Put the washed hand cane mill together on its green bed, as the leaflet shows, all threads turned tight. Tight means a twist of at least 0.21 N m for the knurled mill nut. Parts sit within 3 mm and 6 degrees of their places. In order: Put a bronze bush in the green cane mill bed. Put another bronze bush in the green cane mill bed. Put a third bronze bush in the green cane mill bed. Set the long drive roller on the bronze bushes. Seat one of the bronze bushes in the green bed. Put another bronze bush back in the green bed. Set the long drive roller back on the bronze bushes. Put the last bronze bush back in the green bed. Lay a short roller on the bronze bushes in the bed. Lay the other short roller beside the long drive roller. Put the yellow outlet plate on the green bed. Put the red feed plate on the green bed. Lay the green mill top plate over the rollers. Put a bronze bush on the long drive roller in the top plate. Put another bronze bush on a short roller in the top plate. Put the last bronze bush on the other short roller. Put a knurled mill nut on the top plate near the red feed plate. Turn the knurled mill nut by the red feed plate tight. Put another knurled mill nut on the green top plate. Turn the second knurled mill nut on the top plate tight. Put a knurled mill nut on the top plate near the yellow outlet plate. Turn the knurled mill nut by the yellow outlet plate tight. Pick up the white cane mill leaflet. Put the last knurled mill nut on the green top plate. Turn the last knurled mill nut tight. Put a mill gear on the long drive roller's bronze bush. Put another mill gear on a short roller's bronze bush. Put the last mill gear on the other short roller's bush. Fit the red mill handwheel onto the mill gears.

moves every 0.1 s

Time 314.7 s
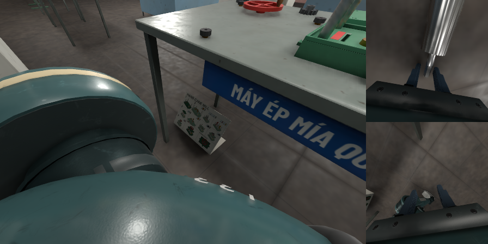C549 R606582173500600500502500400050e560534114 L451732326489597522455475586032e454603314 E549549

hold
hold
L501501500
hold
hold
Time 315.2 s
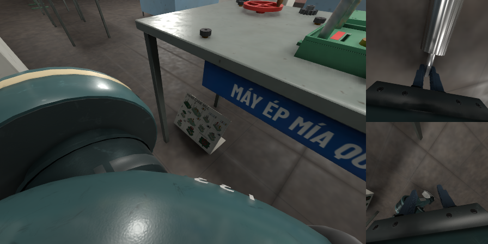C549 R606582173500600500502500400050e560534114 L450732326489597522455475586014e453603314 E549549

hold
L499492499499500500500
L498484498497501499500e491483522
L495477498496500498500e487477527
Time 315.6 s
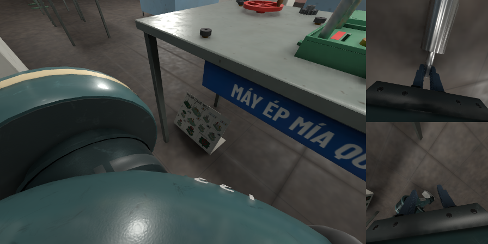C549 R606582173500600500502500400050e560534114 L450727325491598520456478587014e451600318 E549549

L493474497495500498500
L493472495494499498500
L492473495494500498500
L491474494494500498500
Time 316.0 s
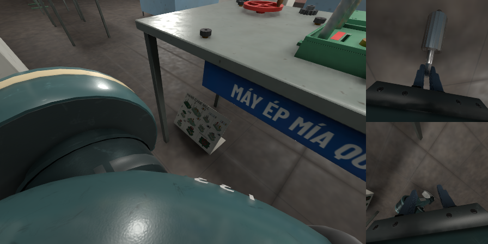C549 R606582173500600500502500400050e560534114 L447717324495599512455487588013e443589327 E549549

L489475494494500498500
L488476493494500498500
L486477492494500499500
L484476491494500499500
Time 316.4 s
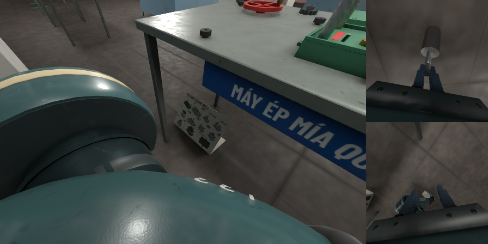C549 R606582172500600500502500400050e560534114 L442707321499600504455496589013e435580331 E549549

L482478490495500499500
L479482489
L478485488498499501500
L478487489
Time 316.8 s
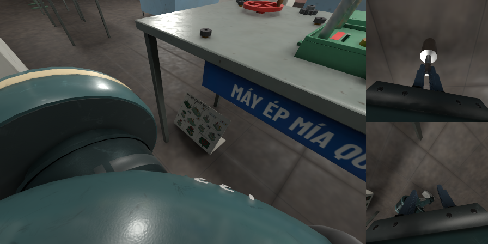C549 R606582172500600500502500400050e560534114 L435701317501600500454500589013e426573331 E549549

L480487490
L486481493
L495475498
L499474500
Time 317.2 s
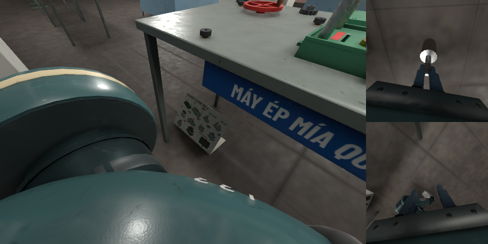C549 R606582173500600500502500400050e560534114 L429693314501600501454500589013e422567331 E549549

L499478500
L499486500
hold
hold
hold
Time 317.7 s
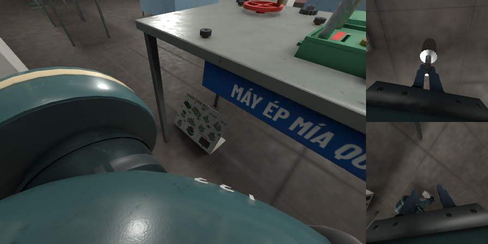C549 R606582173500600500502500400050e560534114 L430689314501600501454500589013e420562332 E549549

L498497499499500502500
hold
L499496500
R500498500e500497500 L499493500e501494502
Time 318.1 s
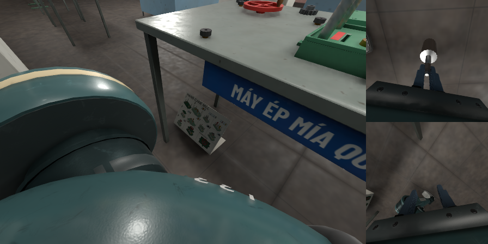C549 R606582173500600500502500400050e560534114 L429689314500600500454500589013e420562332 E549549

R500494500e500493500 L499489500e501490502
R500490500e500489500 L498486500e501487502
R500486499e500486500 L499483500e501484501
R500483499e500483500 L499480499e500480501
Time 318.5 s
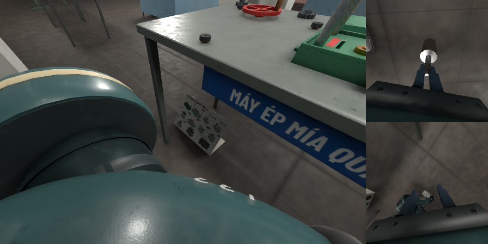C549 R606582172500600500502500400050e560535113 L429689314500600500454500589013e421561333 E549549

R501481500e500480500 L499477499e500478501
R501478500e501480500 L498474499e499475502
R500476500e501481500 L498473500e499473502
R500477500e500480500 L499473500e499474501
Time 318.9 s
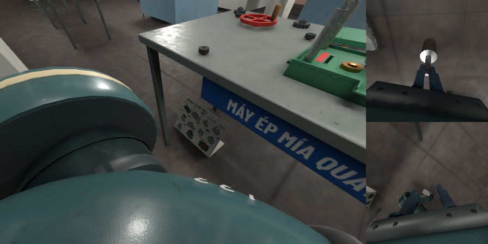C549 R606581172500600500502500400050e560535114 L429687314500600500454500589013e420560333 E549549

R500477500e500478500 L500474499e500474501
R500478499e500477500 L499474499e500475501
R500479500e500478500 L499475499e500476501
R501480500e500479500 L499476500e500476501
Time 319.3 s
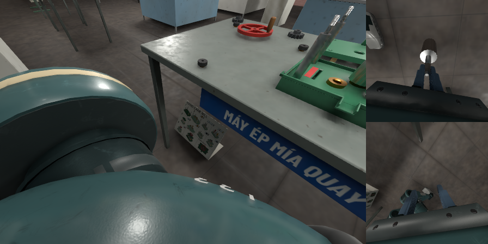C549 R606581172500600500502500400050e560535114 L430687314500600500454500589013e420560333 E549549

R501479500e500478500 L499476500e500476501
R500479499e500478500 L499475500e500476501
R500480500e500478500 L499476499e501476501
R500480500e500478500 L498476499e501476501
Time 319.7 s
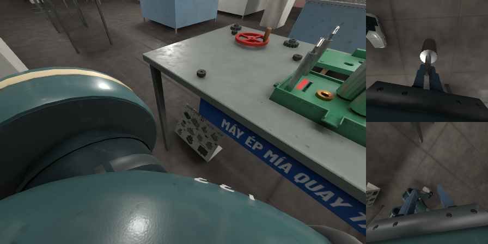C549 R606581172500600500502500400050e560533114 L430687314500600500454500589013e420559333 E549549

R500478500e500478500 L499475499e500475501
R500477499e500477500 L499473499e500474501
R501478499e500477500 L499473500e500474502
R501479500e500479500 L499475500e500475501
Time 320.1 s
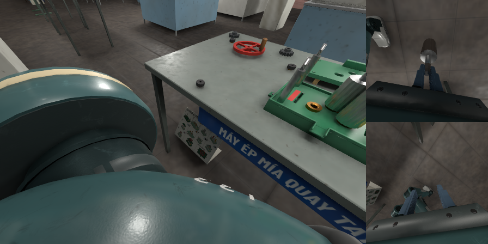C549 R606581172500600500502500400050e560534114 L430687314500600500454500589013e420560333 E549549

R500479500e500479500 L499475499e500476501
R500479500e500478500 L498476499e500476501
R500480499e500479500 L498477499e500477501
R500480500e500480500 L499476500e500477501
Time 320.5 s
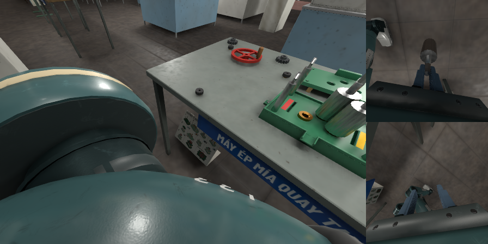C549 R606581172500600500502500400050e560535114 L429687314500600500454500589013e420560333 E549549

R500480500e500480500 L500476499e500477501
R501481500e500479500 L499477500e500477501
R501481499e500480500 L498477500e500478501
R500481499e500480500 L499477499e500478501
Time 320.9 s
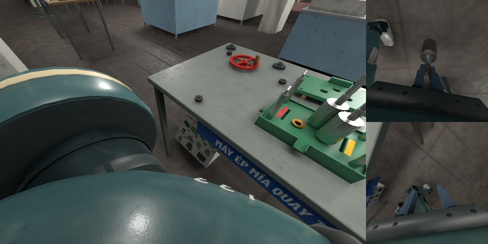C549 R606581172500600500502500400050e560534113 L429687314500600500454500589013e420560333 E549549

R500481500e500480500 L499477499e500478501
R500480500e500481500 L499477499e500478501
R500480500e500480500 L499476500e500477501
R500481499e500480500 L499477499e501478501
